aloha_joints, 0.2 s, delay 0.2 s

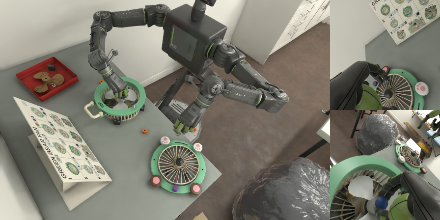R joints 85 34 -87 86 116 -69 -56, 470 -65 100, -2 -1 -100, -22 98 -1, 23, tips 15 26 125, 24 64 126, 6 64 126, -10 40 66, -21 39 59. L joints 89 78 -73 124 72 -78 47, 440 316 198, 0 0 -100, -100 0 0, 57, tips 15 -11 124, 24 -82 125, 6 -83 125, -10 -40 66, -21 -40 59. Torso joints 359. Base. Camera 921 536 962, -50 -35 -79, -68 72 12
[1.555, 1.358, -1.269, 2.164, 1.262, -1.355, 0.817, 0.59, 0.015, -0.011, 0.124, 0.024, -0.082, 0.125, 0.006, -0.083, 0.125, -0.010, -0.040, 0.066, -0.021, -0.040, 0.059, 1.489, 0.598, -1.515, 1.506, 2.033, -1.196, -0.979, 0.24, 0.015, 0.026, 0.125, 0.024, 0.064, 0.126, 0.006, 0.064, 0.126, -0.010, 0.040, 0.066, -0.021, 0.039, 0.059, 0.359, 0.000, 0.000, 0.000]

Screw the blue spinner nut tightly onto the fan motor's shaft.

[1.555, 1.359, -1.269, 2.164, 1.262, -1.355, 0.817, 0.59, 0.015, -0.010, 0.124, 0.024, -0.083, 0.125, 0.006, -0.083, 0.125, -0.010, -0.040, 0.066, -0.021, -0.040, 0.059, 1.569, 0.682, -1.635, 1.676, 1.904, -0.960, -0.583, 0.04, 0.018, 0.054, 0.115, 0.022, 0.052, 0.121, 0.005, 0.051, 0.120, -0.010, 0.040, 0.061, -0.020, 0.040, 0.055, 0.359, 0.000, 0.000, 0.000]
